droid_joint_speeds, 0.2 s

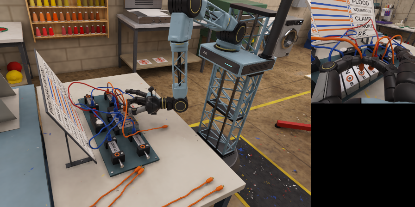R joints -13 65 11 117 50 -89 85, 769 52 111, 84 -52 -17, -53 -85 0, 0, tips 0 -16 158, 30 94 176, 0 5 161, -30 95 176. Torso joints 640. Base. Camera 1156 931 746, -46 -71 -54, -87 49 8

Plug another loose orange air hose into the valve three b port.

[0.00, 0.05, -0.01, -0.04, -0.01, -0.01, 0.01, 1.00, 0.000, 0.000, 0.000, 0.000, 0.000, 0.000, 0.000, -0.006, -0.003, 0.000, 0.000, 0.000, 0.000, 0.000, 0.000, 0.00]
